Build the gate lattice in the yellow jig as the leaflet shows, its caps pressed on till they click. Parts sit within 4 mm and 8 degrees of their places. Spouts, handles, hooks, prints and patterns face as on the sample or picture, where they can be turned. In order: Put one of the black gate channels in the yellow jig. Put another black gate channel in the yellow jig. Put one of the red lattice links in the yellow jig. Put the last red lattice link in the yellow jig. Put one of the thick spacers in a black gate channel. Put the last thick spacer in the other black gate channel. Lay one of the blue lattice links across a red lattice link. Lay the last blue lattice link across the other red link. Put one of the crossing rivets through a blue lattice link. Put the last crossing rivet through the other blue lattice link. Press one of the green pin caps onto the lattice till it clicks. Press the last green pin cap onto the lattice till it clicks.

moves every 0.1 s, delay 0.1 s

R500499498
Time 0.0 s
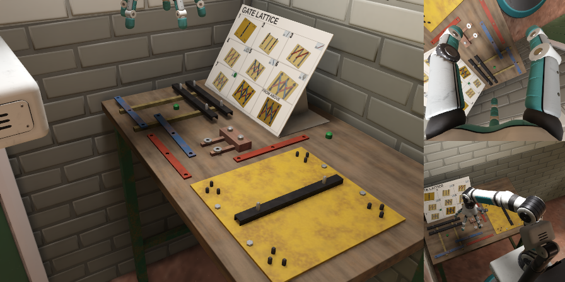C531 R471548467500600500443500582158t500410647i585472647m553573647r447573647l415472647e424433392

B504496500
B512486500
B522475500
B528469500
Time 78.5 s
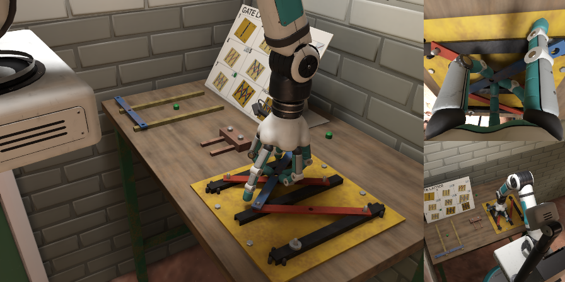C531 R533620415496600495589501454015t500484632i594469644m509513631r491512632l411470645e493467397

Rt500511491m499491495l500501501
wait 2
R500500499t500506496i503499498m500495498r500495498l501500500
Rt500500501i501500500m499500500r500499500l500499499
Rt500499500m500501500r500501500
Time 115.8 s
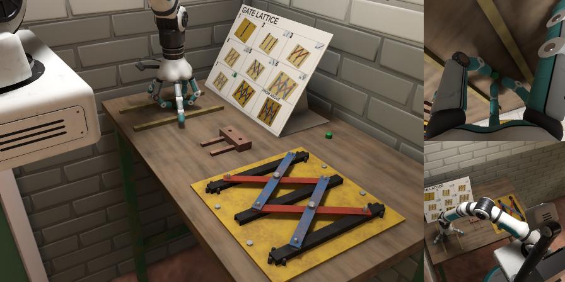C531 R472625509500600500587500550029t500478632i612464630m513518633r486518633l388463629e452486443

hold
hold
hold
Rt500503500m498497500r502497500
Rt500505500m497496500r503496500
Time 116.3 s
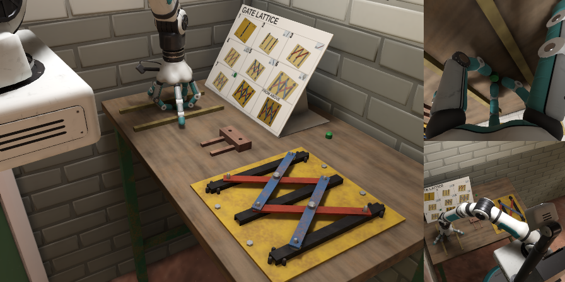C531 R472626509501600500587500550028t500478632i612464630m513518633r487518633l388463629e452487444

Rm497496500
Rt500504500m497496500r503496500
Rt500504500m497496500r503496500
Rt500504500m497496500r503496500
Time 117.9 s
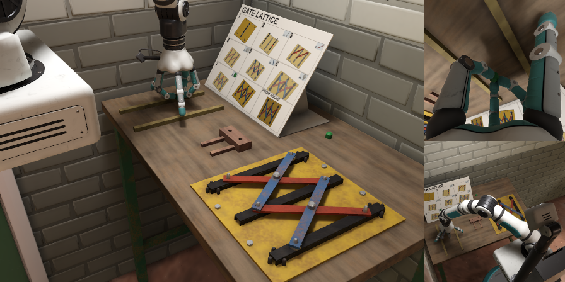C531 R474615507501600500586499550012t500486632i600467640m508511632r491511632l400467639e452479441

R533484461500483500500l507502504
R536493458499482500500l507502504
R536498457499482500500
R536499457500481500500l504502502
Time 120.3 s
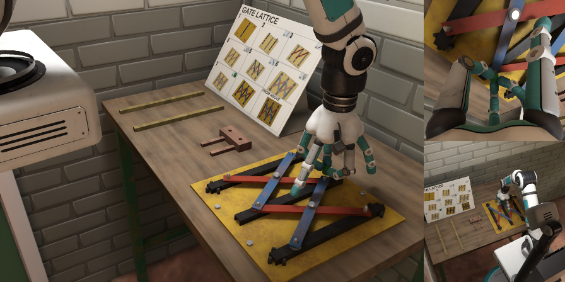C531 R557615412500600500460500592012t500486632i597469642m508511632r492511632l410471645e498471390

hold
hold
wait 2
R499500500
hold
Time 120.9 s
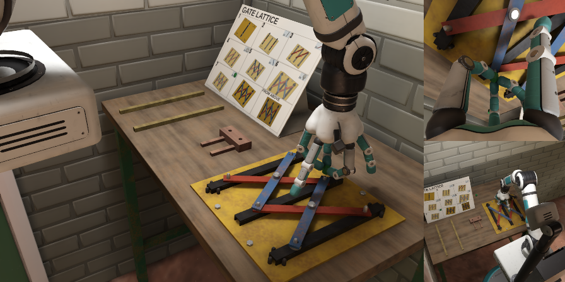C531 R557615412500600500460500592012t500486632i597469642m508511632r492511632l410471645e498471390

R499499500
hold
hold
R499502499
R499505499
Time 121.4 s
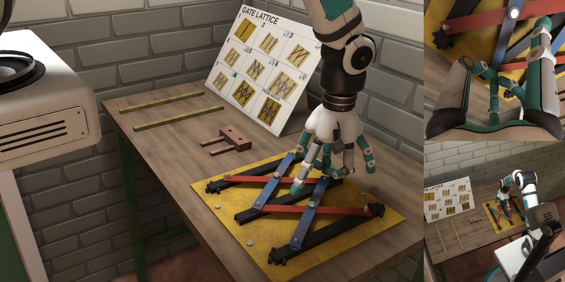C531 R556615413500600500460500592012t500486632i597469642m508511632r492511632l410471645e498471391

R499507499
R499507499
R499506499
R500504499
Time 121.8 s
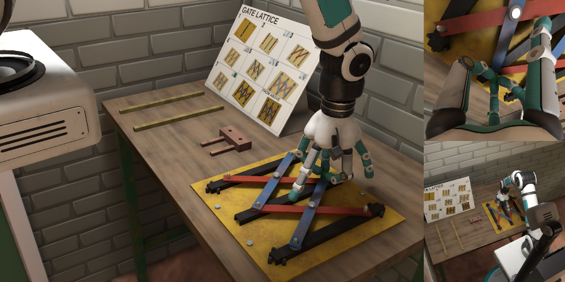C531 R556618413500600500460500592012t500486632i597469642m508511632r491511632l410471645e499473391

R500502499
hold
hold
R499501500t500511492i504499497m494491493r506492494l498499499
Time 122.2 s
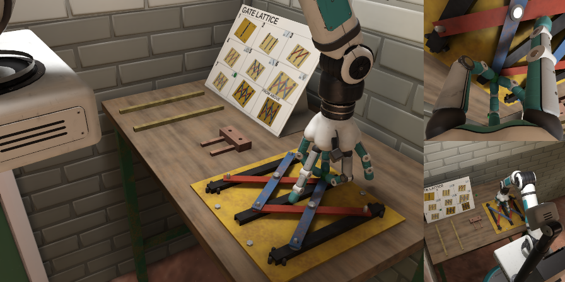C531 R556619413500600500460500592012t500486631i597469642m508511632r491511632l410471645e500474391

Rt500517486m490486487r510487488
R499503499t500518484m489484485r511486486l499499499
R499505499t500518484i503499498l501500500
R499507499r511485486
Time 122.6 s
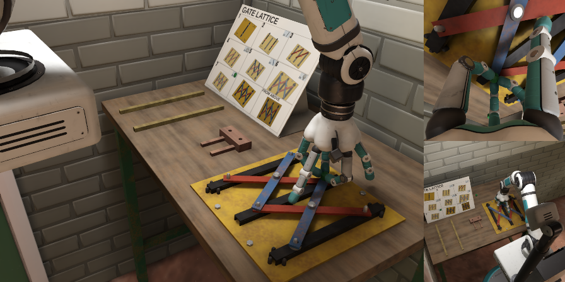C531 R556619413500600500460500592011t500487631i597469642m508511632r492511632l409470644e500474391

R499510499
R499511499m489484485r511485486l501500501
R499511499
hold
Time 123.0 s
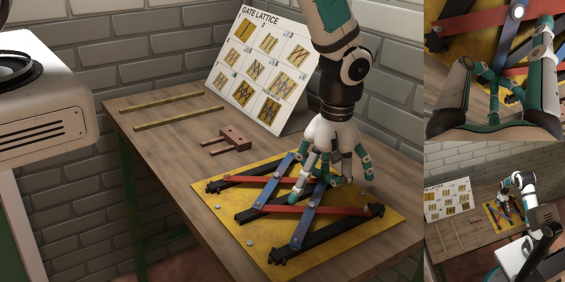C531 R556619413501600500460500592011t500487630i599468641m508511631r492511631l410471645e500475391

hold
R499507499
R499504499
R499501499
R499499499
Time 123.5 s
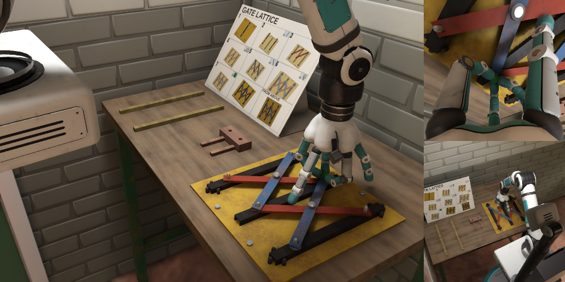C531 R556619413500600500460500592011t500487631i599468641m508511632r492511631l411471645e500474391

R499499499
hold
R499499499
hold
Rt500517485i501500499m489485485r511486486l501501500
Rt500514489i499500500m491488489r509488489l502501501
Rt500510492m493490492r507491492l503501501
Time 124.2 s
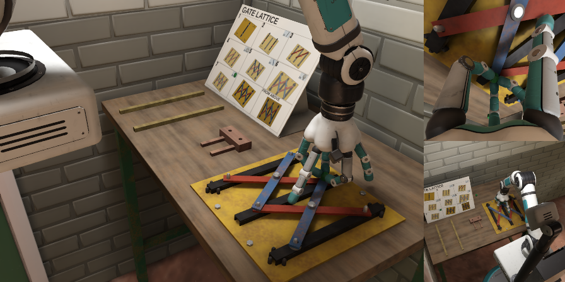C531 R556619413500600500460500592011t500487631i599468641m508511632r492511632l411471645e500474391

R499498499t500507495m496493495r505494495
R499497499t500505497m497495496r503496497l501500500
R499496499t500503498i505498497m498496497r503497497l499500500
R499496499i506498496m498497498r502497498l498499499
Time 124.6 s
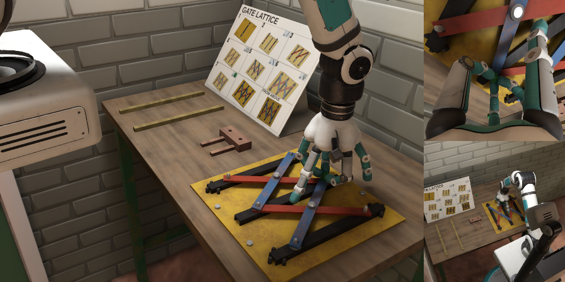C531 R556619413500600500460500592011t500487631i593470644m508511632r491511632l414472646e500474391

Rt500502498i507498496r502498498l496499498
Ri506498496m499498498l495498497
Rt500501499i506498495l493498496
Ri506498496m499499499l492498496
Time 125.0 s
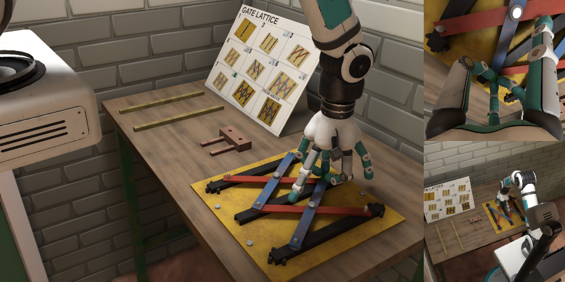C531 R556618413500600500460500592012t500487632i599468641m508511633r491512633l410471645e499473391

R500497499i503499498m500499500r501499499l495498498
R500490500t500501500i501500499m500500501l501500501
R501482504t500499500i499500501r499500500l506502503
R505479519500504500500t500497501i501500499m501502500r498502501l501500500
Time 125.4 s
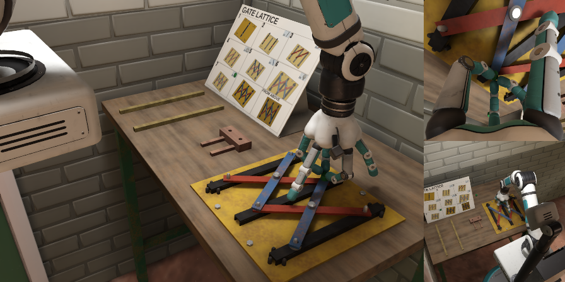C531 R556616413500600500460500592011t500487631i602467638m508511632r492511632l403468641e499472391

R510481535500508500500t500493501i506498495m504505500r496505501l490497494
R514488546500510500500t500492501i508497493m505507500r496507501l485495490
R516495550500511500500i509497493l486495490
R516499551500511500500i507498494l490497492
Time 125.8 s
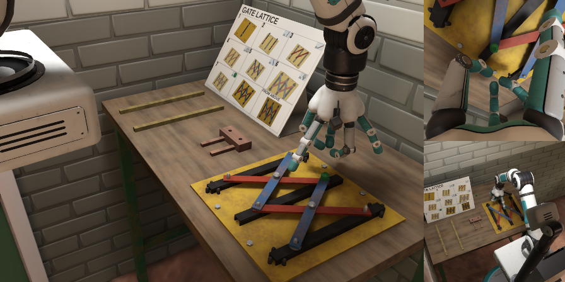C531 R561609429500600500471500596023t500480633i607465634m511515632r488516633l396466637e497475399

R516499551500512500500l493498494
R516500551501512500500
R516502550501511500500
R514509546501510499500
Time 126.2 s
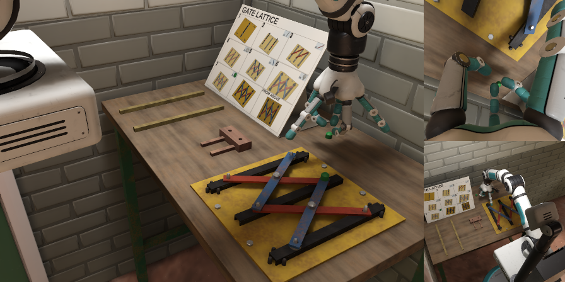C531 R569609452499600499489500599028t500478633i612464630m513518633r487518633l388464630e498489409

R513516540501510499500
R509521527501507500500
R504524512
R501516502
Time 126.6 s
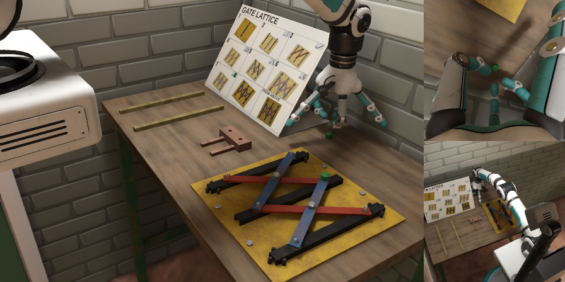C531 R573616466499600499501501600028t500478633i612464630m513518633r487518633l388464629e499505414

R500505499
hold
hold
hold
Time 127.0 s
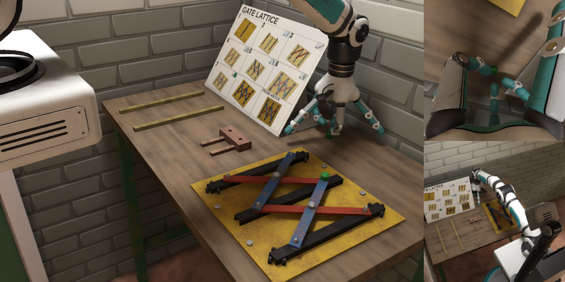C531 R573620467500600500501500600028t500478633i612464630m513518633r487518633l388464629e500510415

hold
R500499498
hold
R500499498i501500499
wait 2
R499506499500500499500
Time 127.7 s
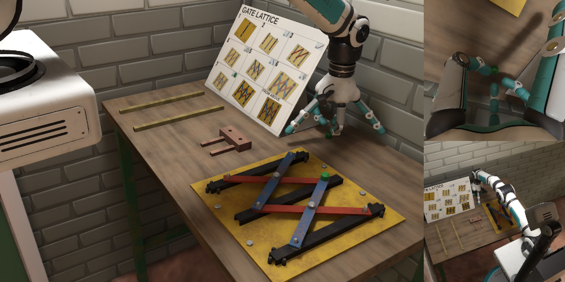C531 R574620467500600500501500600028t500478633i613464629m513518633r487518633l388464629e500510415

R498512499
R498513499
R500508499500500500500
R499504498
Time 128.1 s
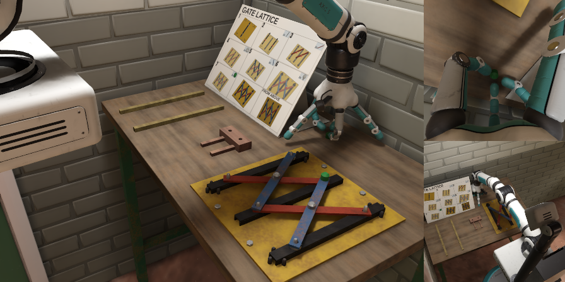C531 R573625467500600500501500600028t500478633i613464629m513518633r487518633l388464629e500514415

hold
hold
R500499499
hold
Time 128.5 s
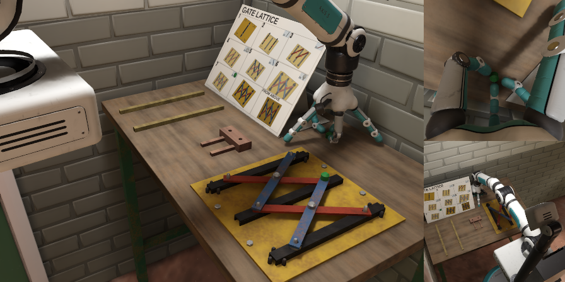C531 R573626467500600500501500600028t500478633i613464629m513518633r487518633l388464629e500514415

hold
Rt500502500m499498500r501498500
Rt500505500m497496500r503495500
Rt500505500m497496500
Rt500505500m497496500r504495500
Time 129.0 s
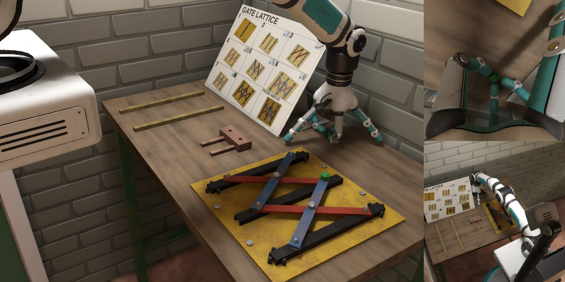C531 R574626467500600500501500600025t500480633i613464629m512516633r488517633l388464629e500514415

Rt500505500m497496500r504495499
Rt500505500m497496500r504495499
Rt500505500m497496500r503495500
Rt500502498i499500501m499499498r501498498
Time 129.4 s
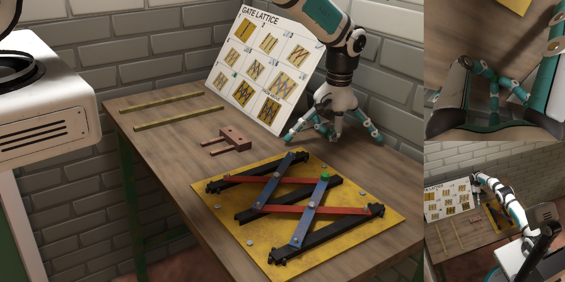C531 R574626467500600500501500600014t500485633i613464629m509512633r492512633l388464629e500514415

Rt500504496i496501503m498497496r502497496l503501503
Rt500506493i494502505m496495494r504495493l506502505
R499498499t500507494i494502505
R499493499i494502505r504495496l506502505
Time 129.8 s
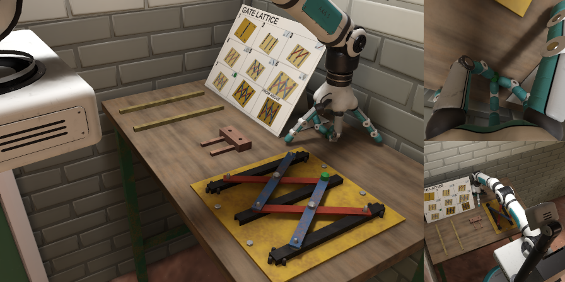C531 R573626467500600500501500600012t500486632i609465632m508512632r492511632l391465633e500514415

R500486498t500506497i494502505m497495497l506502505
R500475494i494502504l506502505
R501468487500499500500t500506496i494502504l506502504
R503468473500495500500i493502504l506502504
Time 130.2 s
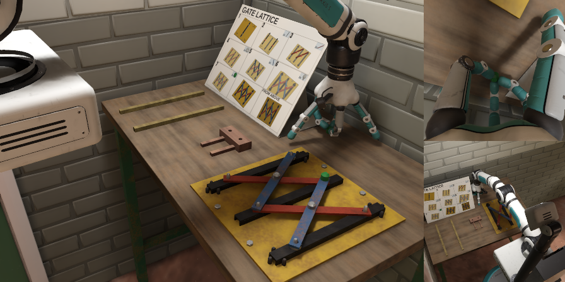C531 R574618466501600500500500600012t500486633i602467638m509511632r492511632l398467638e500504414

R504475459500490500500i493502504l506502504
R503484451500487500500i493502504l507502504
R500492448500486500500
R496497448500485501500i495501503
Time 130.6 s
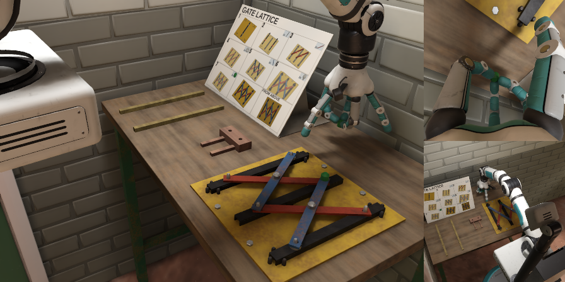C531 R575609448501600500485500599012t500486632i595469642m509511632r492511632l405469643e501488404

R493498448499485500500i496501503m496496496l503501502
R488499449499485500500i496501502l503501502
R482499450500485500500
R476499453500485500500l501500500
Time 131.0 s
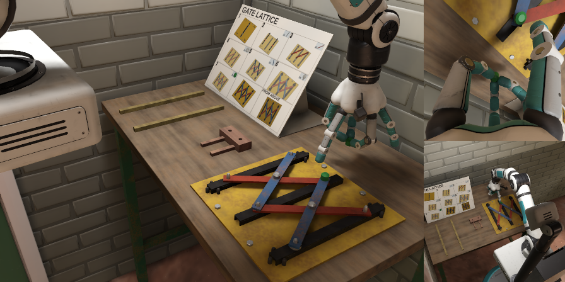C531 R572609429501600500466500594012t500486632i591470645m508512632r492511632l408470644e501480397

R471499456499485500500
R466499460499485500500
R462499464500485500500l501501500
R458499469500485501500
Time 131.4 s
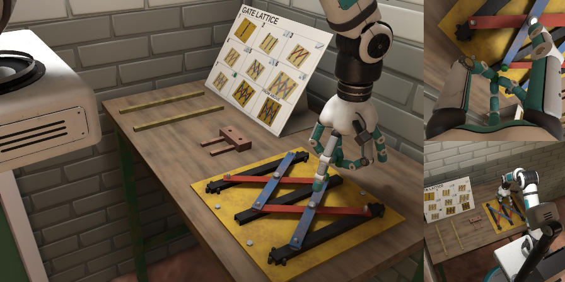C531 R558609407501600500443500582012t500486632i589471645m508512632r492511632l409470645e496466386

R455499474499485501500
R453500478499485500500
R451500481500485500500
R451502484500485500500
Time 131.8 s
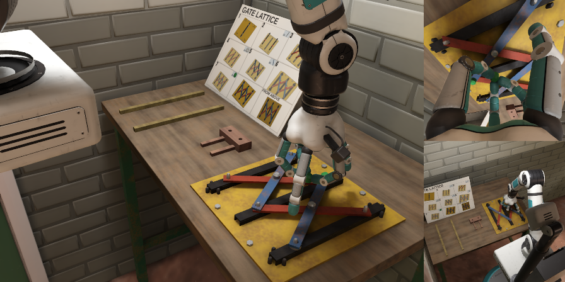C531 R539609397501600500426501567012t500486632i589471645m508512632r492511632l411471645e489456382

R454506488500485500500
R465511493500489501500
R478513496499494501500
R490509498
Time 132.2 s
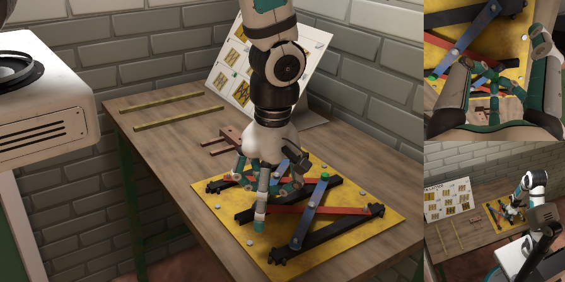C531 R522612392501600501415500553012t500486632i589471645m508512632r492511632l411471645e487454382

R497503499500499500500
hold
hold
R500502499
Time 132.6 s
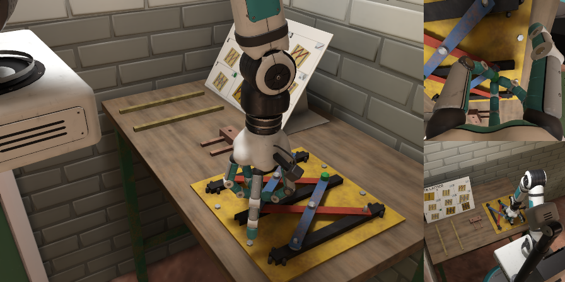C531 R520614392500600500414500550012t500486632i589471645m508512632r492511632l411471645e488455382

R501506499501501500500
R501507499
R500507499
R499506499
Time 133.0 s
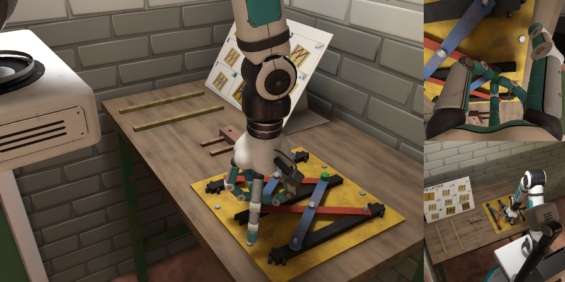C531 R520617392500600501414500551012t500486632i589471645m508512632r492511632l411471645e490457382

R499505500
hold
hold
hold
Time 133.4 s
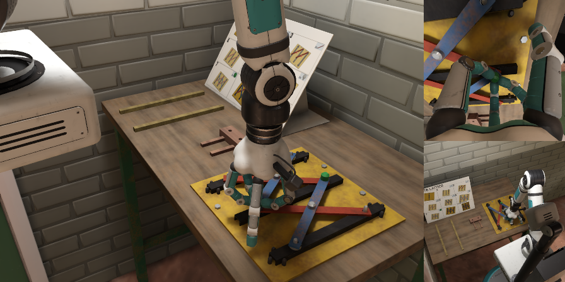C531 R520619392500600501414500551012t500487632i589471645m508512632r492511632l411471645e491459383

R499501499t500507494i502500499m496494495r505493494l499499499
R499502499t500513489i504499498m492489490r509488489l496499498
R499503499t500518484i503499499m489485486r512484485l497499499
R499505499i501500500r512484485l499500500
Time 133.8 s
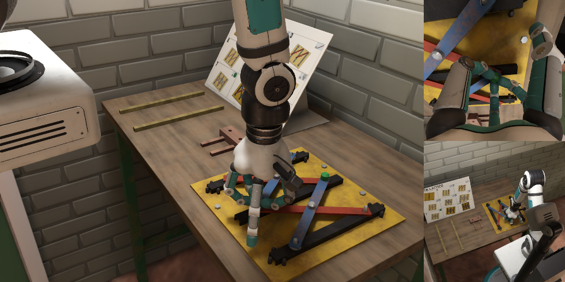C531 R520619392501600501414500551012t500487631i590471644m508512632r492511632l410471644e491459383

R499508499t500518484i498500501l502500501
R499510499
R499510499i498501501m489484485r511484484
R499512499
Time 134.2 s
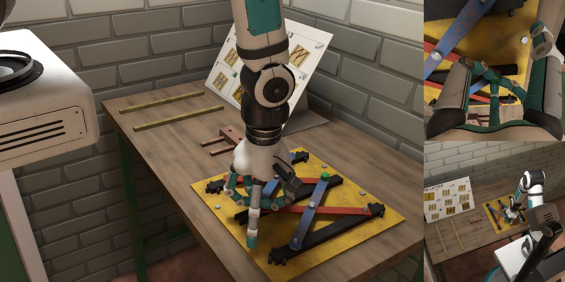C531 R520619392501600501414500551012t500487631i590470645m508512631r492511632l410470644e492459383

hold
hold
R499507499
R499503499
R499501499
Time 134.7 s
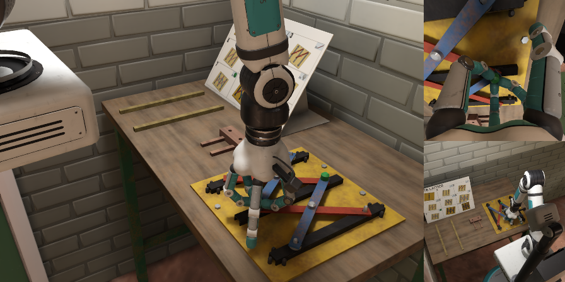C531 R520619392501600501414500551012t500487630i590471645m508512631r492511631l410470644e491459383

R499499499
hold
R499499499
hold
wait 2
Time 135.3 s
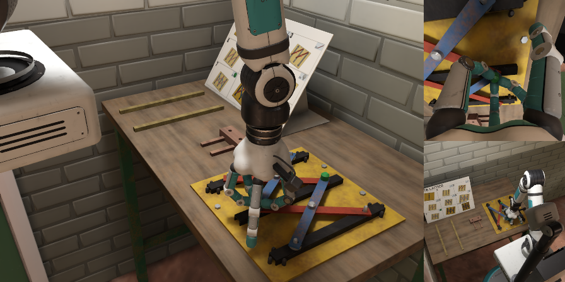C531 R520619392500600501414500551012t500487631i589471645m508512632r492511632l410470645e491459383

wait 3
Rt500516487i498500501m491486488r510486487l502501501
Rt500512490i497501501m493489491r508489490l504501502
R499499499t500509494i497501501m495492494r506492494l504502502
R499497499t500506496m496494496r504494496l502501501
R499496499t500504497i501500500m497496497r503495497
R499496499t500503497m498497498r503496497l499500499
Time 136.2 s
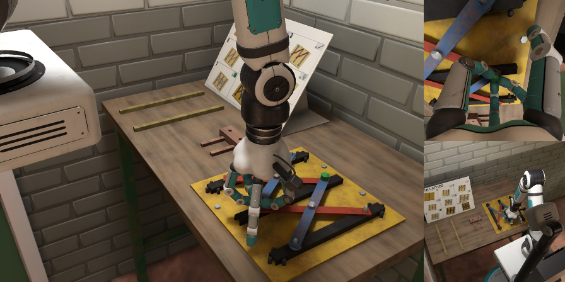C531 R520619392500600501414500551012t500486632i587472646m508512632r492511633l413472646e491458383

Rt500503498i503499499r503497497l498499499
Rt500502498i504498498m499498498r502497497l495498498
Rt500502499i506498497m500499499r502498498l493498497
Ri508497496l492498496
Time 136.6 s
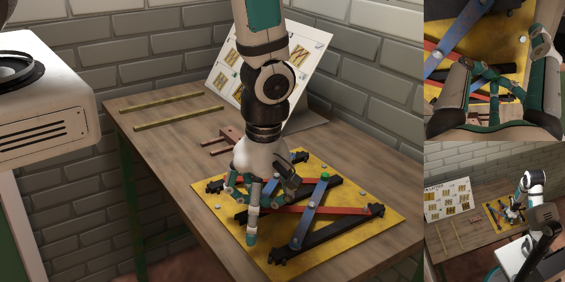C531 R520618392500600501414500551011t500486632i590471645m508511632r492511632l410471645e490458383

R500498500t500501499i505498497r501499499l495499497
R499491499i499500501l501500500
R499481499t500499500i495502503m500501500r499500500l505501502
R499467499t500498500i499501501m501502500r498502500l501500501
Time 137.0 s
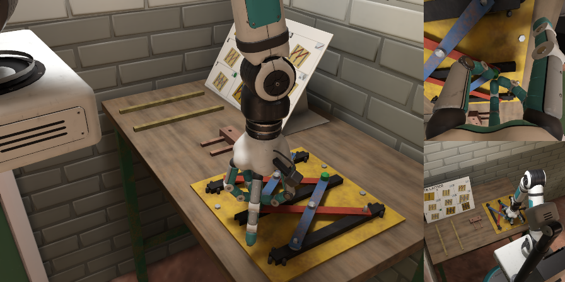C531 R520615392500600501414500551010t500487631i595469643m508511631r492510632l406470642e489457382

R500456500t500494501i510497494m503505501r496505501l491497495
R499450500499500501500t500491501i512496492m505507501r495508501l488496492
R500450500t500489501i511496493m507509501r494509501l487496491
R500458499t500489500i507497494m507510500r493510500l488496491
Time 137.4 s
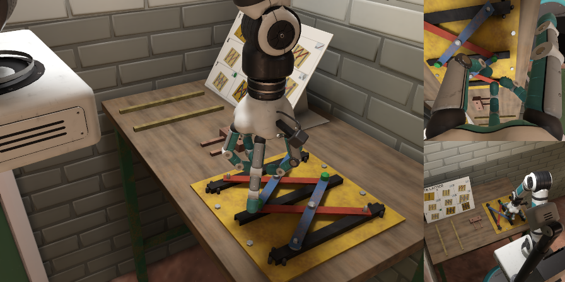C531 R520596392500600500414500551024t500480633i602467639m511516632r488516633l399467638e476445379

R500469499t500489502i509497493m508510503r493510502l492498494
R500483499t500489506i508498493m507510507r493510506l494498495
Rt500491507i506498495m506508507r494508507
Rr496505505
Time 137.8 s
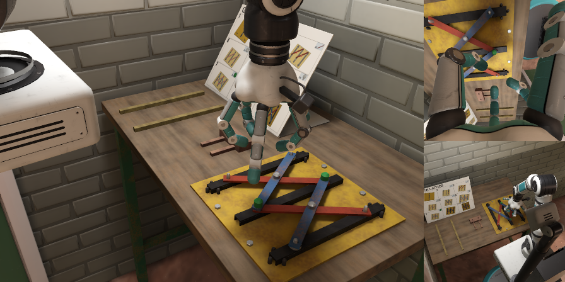C531 R520585392500600500414500551055t500464638i611464630m521529638r479528638l389464630e465438376

hold
Rt500499501
Rt500500499
Rt500500499
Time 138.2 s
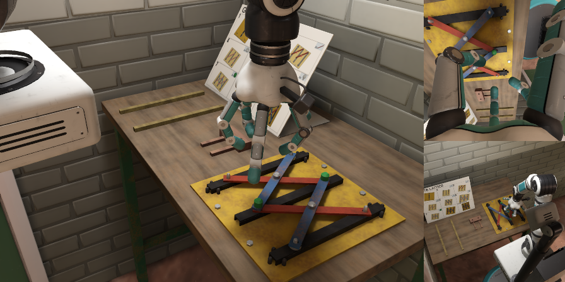C531 R520585392500600500414500551060t500462640i613463629m522531639r478530640l388464630e466438376

hold
hold
hold
hold
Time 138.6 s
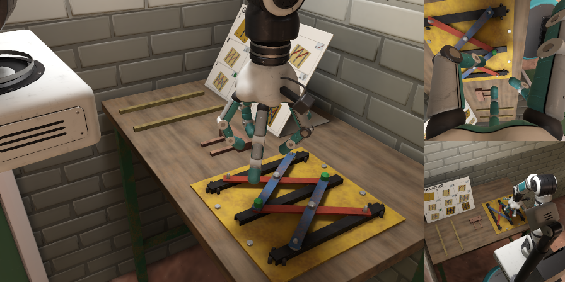C531 R520585392500600500414500551059t500462639i613463629m522531639r478530640l388464630e466438376

hold
hold
hold
hold
